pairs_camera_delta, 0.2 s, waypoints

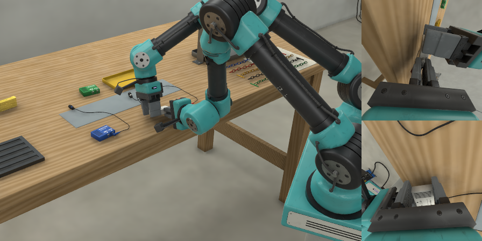R -98 -29 1632, 14 96 23, -50 -13 85, 44. L -35 -31 1626, -51 -13 85, -14 -96 -23, 8. Camera 840, 4 -86 -51

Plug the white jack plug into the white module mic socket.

R: position x=+0 y=+0 z=+0 rotation rx=+0.1 ry=-0.1 rz=-0.1 grip=-14 | L: grip=+13
